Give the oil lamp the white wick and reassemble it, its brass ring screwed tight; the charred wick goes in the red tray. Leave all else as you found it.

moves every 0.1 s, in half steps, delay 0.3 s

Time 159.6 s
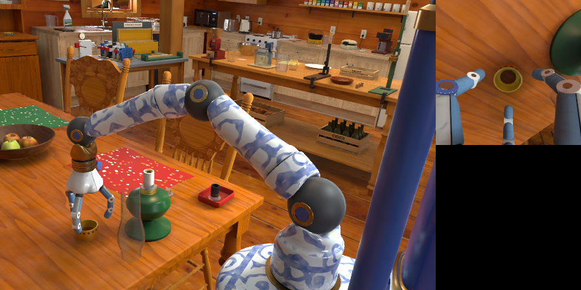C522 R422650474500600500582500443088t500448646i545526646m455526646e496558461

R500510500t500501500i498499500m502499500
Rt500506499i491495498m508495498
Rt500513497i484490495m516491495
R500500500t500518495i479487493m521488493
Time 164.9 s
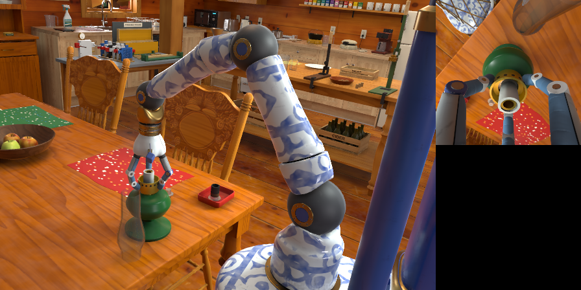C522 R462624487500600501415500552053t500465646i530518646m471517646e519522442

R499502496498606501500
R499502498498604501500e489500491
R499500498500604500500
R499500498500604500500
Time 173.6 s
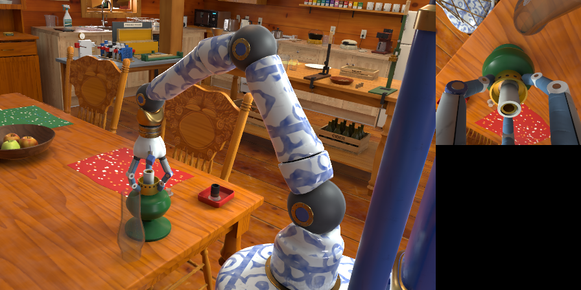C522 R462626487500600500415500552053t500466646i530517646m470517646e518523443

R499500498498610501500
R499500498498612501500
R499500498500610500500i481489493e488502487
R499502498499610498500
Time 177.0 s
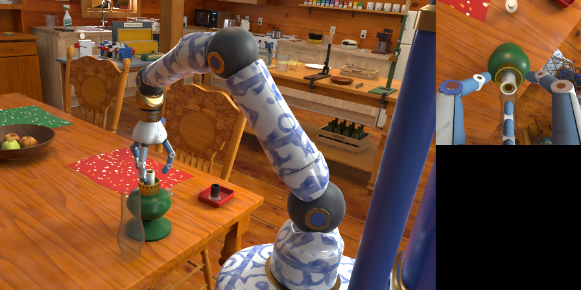C522 R463609489500600500581500441070t500457646i537521647m463522646e509522426

R519534590500462500500
R519566588500462500500
R517586581501462502500
R514596571501462502500
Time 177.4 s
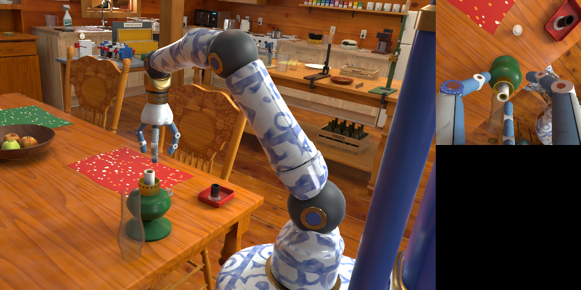C522 R466609505500600500592499462070t500457647i537521647m463522646e508527437

R514602565502464501500
R512602557502466501500
R511590547501468502500
R507568533501474502500
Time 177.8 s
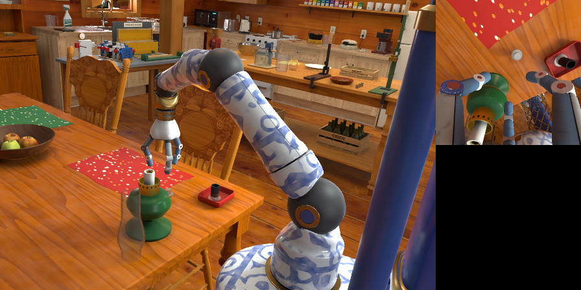C522 R470629521501600499599499489070t500457647i537521647m463522646e503539452

R503540518502482501500
R502514506502492501500
R500502500
hold
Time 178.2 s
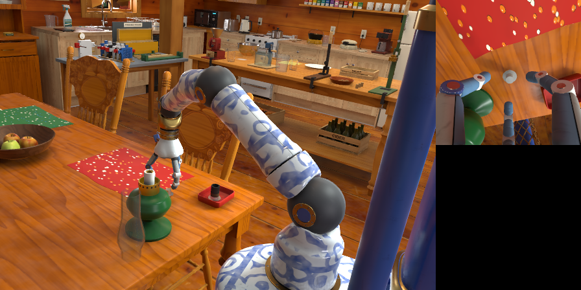C522 R472644529501600499600499510070t500457647i537521647m463522646e502548461

Rt500501500i499500500
R501506498t500507500i495497500m505497500
R505516495t500512500i490494500m510494500
R505524495t500513500i490494500m510494500
R505526495t500513500i489494500m510494500
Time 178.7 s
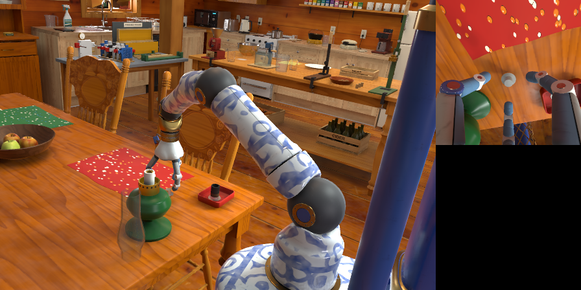C522 R472645528500600500600500510067t500459647i536521647m464521646e503548461

R503522497t500513500i489494500m510494500
R501518498t500513500i489494500m510494500
R500512500t500506500i489494500m510494500
R500506500t500506500i495497500m504497500
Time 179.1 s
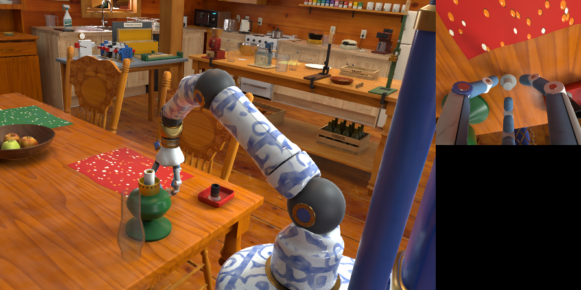C522 R473650527500600500600500510037t500476647i524513647m476514647e502549461

R500502500i495497500m505497500
Rt500503499i497498499m503499499
Rt500505497i493496496m507496497
Rt500507496i490494494m510495495
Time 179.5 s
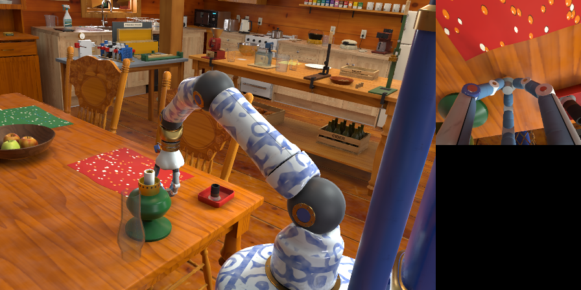C522 R473652527500600500600500510019t500484647i515509648m484509647e502550461

Rt500506497i491495495m508496496
R499482498500496500500
R499454496500488500500
R497424482500474500500
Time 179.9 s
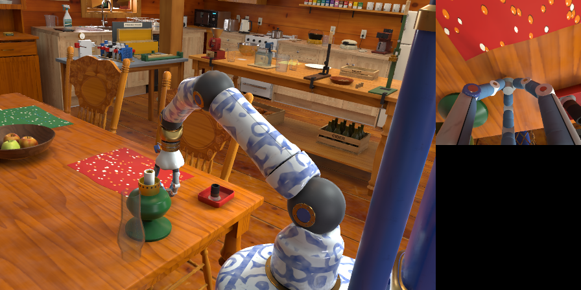C522 R473651527500600500600500510018t500484647i515509647m484509647e501550461

R492402465500460500500
R488394449500448500500
R484394438500440500500t500507497i490494495m510495495
R482398430500436500500t500508496i488493494m511494494
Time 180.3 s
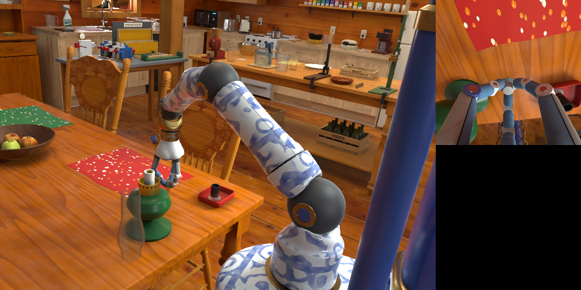C522 R472637523500600500596500528018t500484647i515509647m484509647e505541456

R481400424500434500500t500509496
R481406418499434498500
R479412412499434498500i488493493
R478432417498436499500
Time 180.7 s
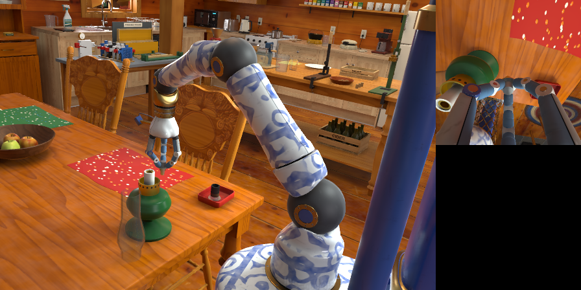C522 R468614509499600501573500568018t500484647i515509647m484509647e513527444

R481456424498440499500
R486490444498452499500
R493520469498464501500
R497526488498478501500t500507497i490494495m510495495
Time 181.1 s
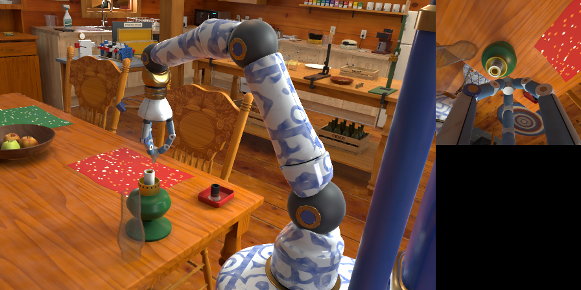C522 R463600491500600501533499594018t500484647i515509647m484509647e520519434

R499512498500492500500t500506497i491495495m508496495
hold
Rm508495496
hold
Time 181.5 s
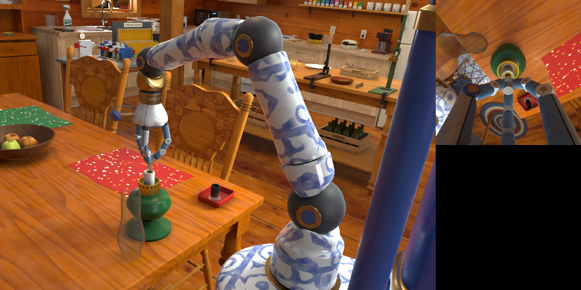C522 R462603487500600500516500599019t500484647i515509647m484509647e520518433

R500504500
R500510500
R500516500
R500518500
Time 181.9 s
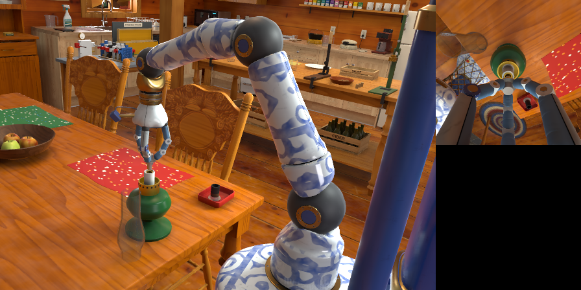C522 R462604487500600500516500599019t500484646i515509647m483509647e520518433

R500520500
R500522500
R500516500
hold
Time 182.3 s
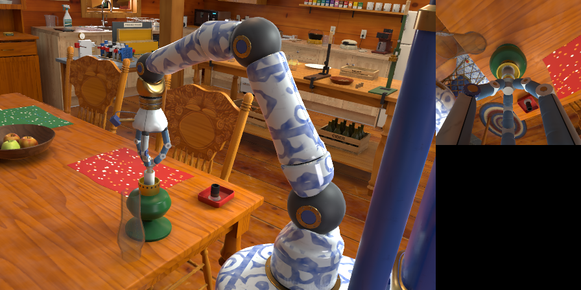C522 R462608487500600500516500599019t500484646i515509647m483509647e519519434

R500502500
Rt500507497i490494495m510495495
hold
Rt500503498i494496497m506497497
R500500500t500487501i509505500m492505500
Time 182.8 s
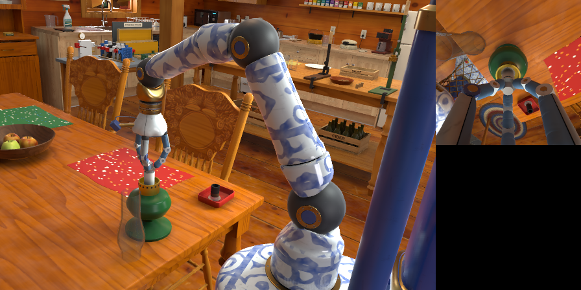C522 R462610487500600500516500599019t500484646i515509647m483509647e518519434

Rt500474501i524514500m478514500
Rt500469501i528516501m474516501
Rt500478499i521512500
R500498500
R500486500
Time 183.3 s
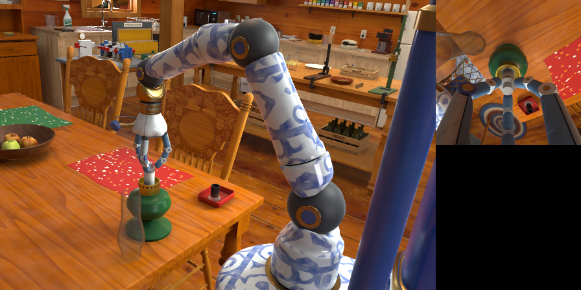C522 R462610487500600500516500599061t500461648i533519647m467519647e518519434

R500468500
R500456494500492500500
R498452486500480500500
R494464464500462500500
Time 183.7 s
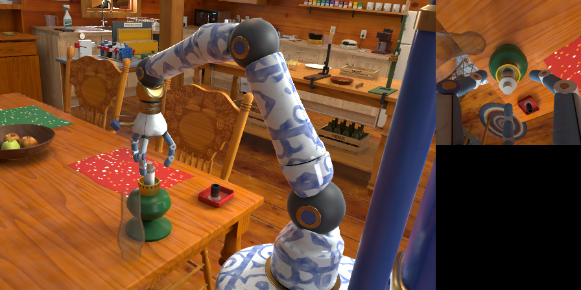C522 R462608487500600500516500599083t500450646i543525647m457524647e519519434

R489484439500446500500
R485502425499434498500
R485516419499426498500
R485524419500424500500
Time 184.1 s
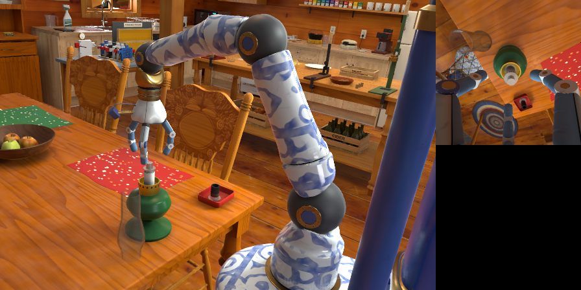C522 R461599481499600500495500600084t500450646i543525647m457525647e523516430

R485530419500424500500
R487528433500432500500
R491524453498442501500
R496516472498460501500
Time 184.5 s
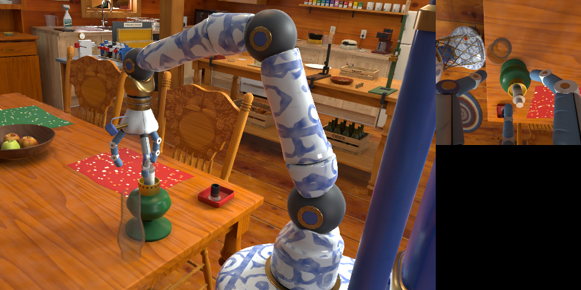C522 R458603464500600501442499582084t500450646i543525647m457525647e525514425

hold
R499500498500498500500
hold
Rt500501500
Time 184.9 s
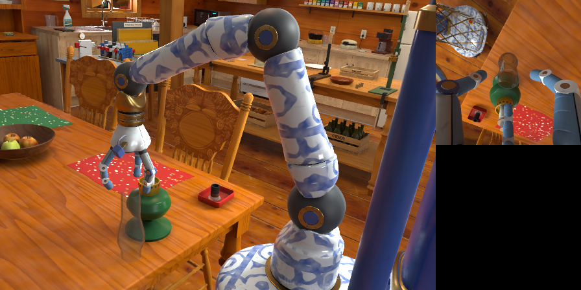C522 R456608454500600500417500555084t500450646i543525647m457525647e525514425

R501516502t500506500i495497500m505497500
R501542502t500512500i490494500m510494500
R500558500t500512500i490494500m510494500
R500556500t500512500i489494500m511494500
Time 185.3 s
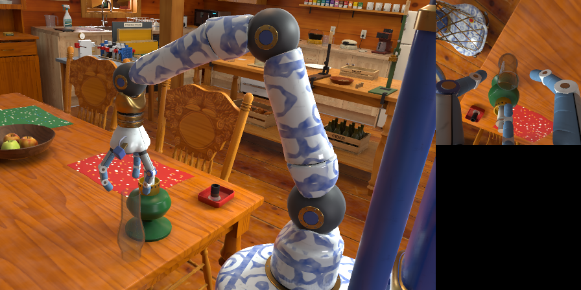C522 R456609454500600500417500555081t500452646i543525647m458524647e525514425

R502542499t500512500i489494500m511494500
R501522502t500502500i497498499m504498499
R500508500t500507498i490494497m510494497
R500502500t500499500i496498500m503498500
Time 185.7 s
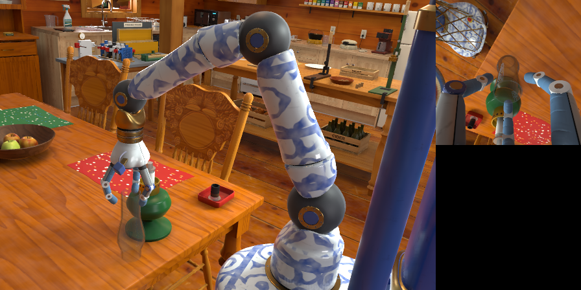C522 R456620455500600500417500555055t500466647i531518647m469518647e521516427

Rt500506499i493496499m507496498
Rt500512496i487493495m514492494
Rt500517494i482490491m519489491
hold
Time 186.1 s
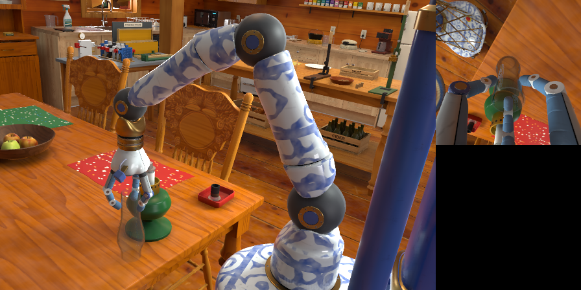C522 R456622455500600500417500555043t500470646i526515646m475514646e520516427

Rt500515495i483490492
R500482500500496500500
R501452502500490500500
R504420507500482500500
R506392513501472502500
R511380518503464503500
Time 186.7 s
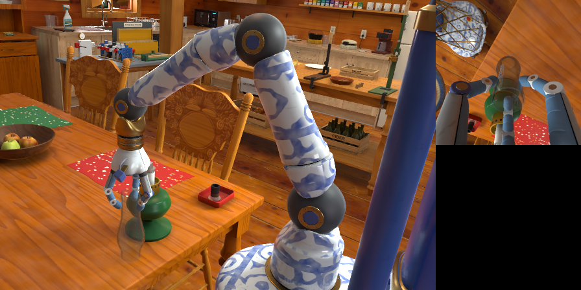C522 R456619455500600500415500553041t500471646i525515646m475514646e522515426

R516378520508458506500
R524382525510454507500
R529386527513452509500
R530392539515452508500
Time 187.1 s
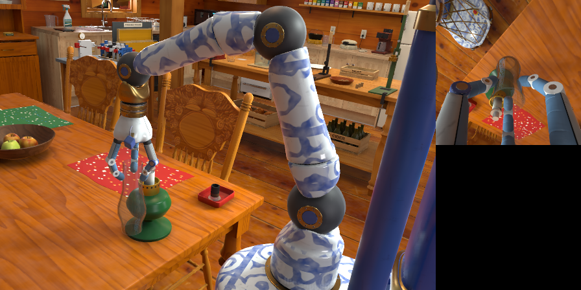C522 R458596458497600502406497533041t500471646i525515646m475514646e533511423

R531400551515454508500
R531428566514456504500
R528466575513460501500
R519500565508466500500
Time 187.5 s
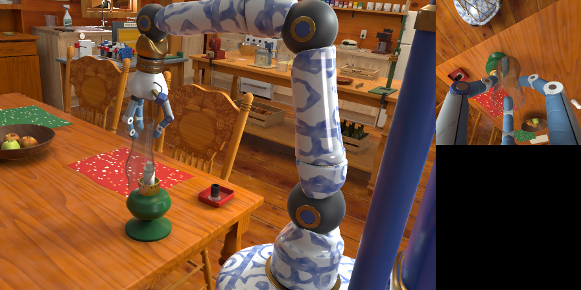C522 R465568467487599510401488492041t500471646i525515646m475514646e543508419

R511522547506476498500
R505522526504486499500
R501510510502494499500
hold
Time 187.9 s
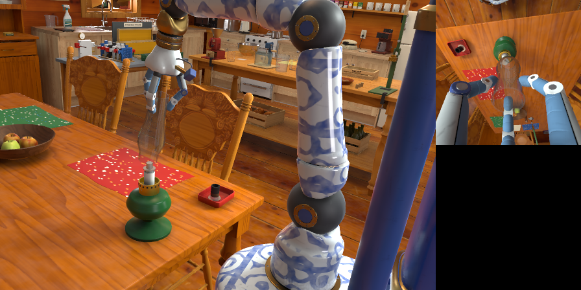C522 R469565480484598512406489468041t500471646i525515646m475514646e543509421

hold
R498514501
R496530501
R497540503
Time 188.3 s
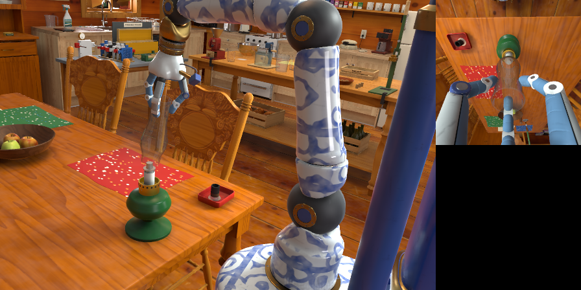C522 R469568482484598513407490464041t500471646i525515646m475514646e543509422

R497542503
R498538501
R500532500
R500524500
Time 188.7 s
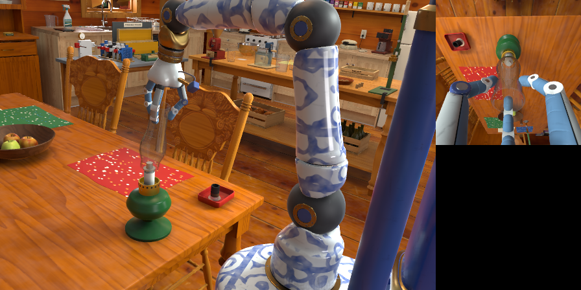C522 R469575482484598513407490464041t500471646i525515646m475514646e542509422

R500514500
R505508496
R507502494
R500500500497500497500
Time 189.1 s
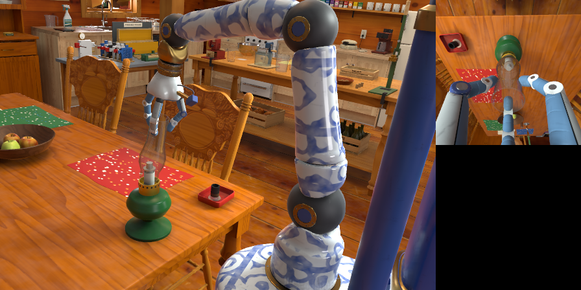C522 R468582482484598513407490464041t500471646i525515646m475514646e541509423

R490502507493500491500
R483504515493500490500
R482504516490500488500
R480506516490500488500i484489493
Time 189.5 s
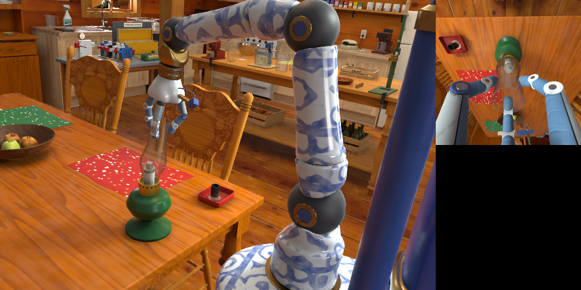C522 R469582482486598511407491464041t500471646i525515646m475514646e539510424

R478510517490500488500
R481510514491500490500
R487510512493500491500
R494506508496500495500
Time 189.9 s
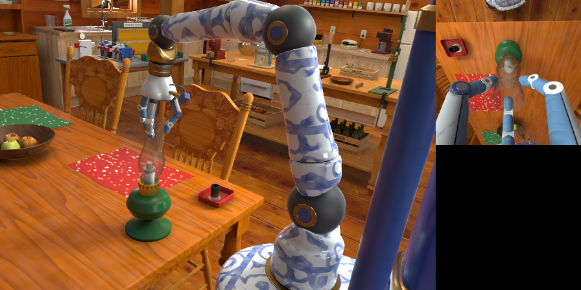C522 R465584485495600505407497465041t500471646i525514646m475514646e530514432

hold
hold
Rt500511496i487492494m514492494
R500498500t500504499i495497499m505497499
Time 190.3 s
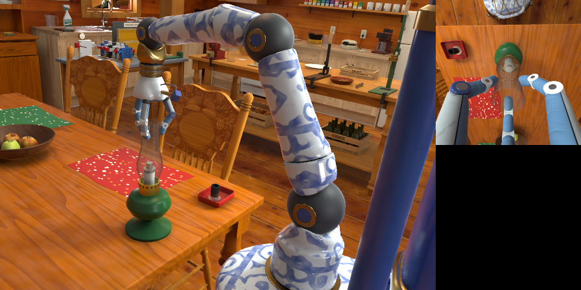C522 R462586487500600500406500465041t500471646i525514646m476514646e525517436

Rt500499500i501500500m499500500
Rt500499500i501500500m499500500
R500498500t500498500i501501500m498501500
R500494500t500498500i501501500
R500472500t500495500i505503500m495503500
R502448499t500489500i509506500m490506500
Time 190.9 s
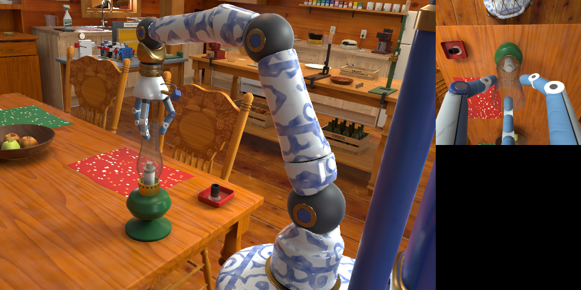C522 R462586487500600500406500465046t500468646i527515646m474515646e525516435

R505434496t500485500i513508500m486508500
R515434487t500483500i515509500m484509500
R539448468t500482500i516509500m483509500
R564464449t500485500i514508500m486508500
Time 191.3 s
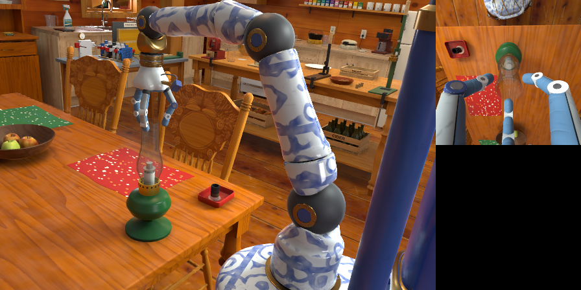C522 R463576487500600500406500465067t500458647i535521647m465521647e526516435

R581478435m491505500
R583488435i505503500
R566494448499500498500
R544498465
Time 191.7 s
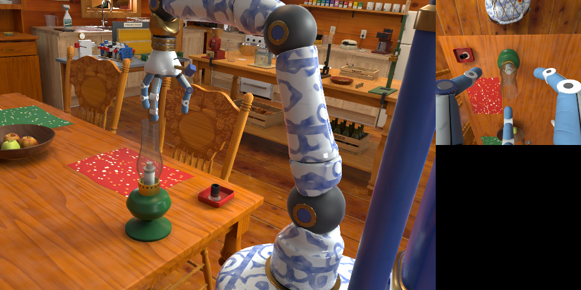C522 R477567475499600501406499465107t500438647i553531647m447531647e538510425

R522502481
hold
hold
hold
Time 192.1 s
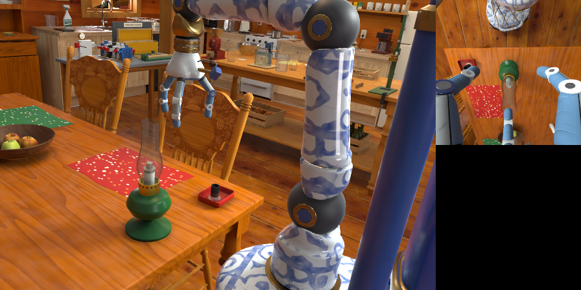C522 R486567468500600501406500465109t500437647i554531647m446531647e549507417

hold
hold
hold
hold
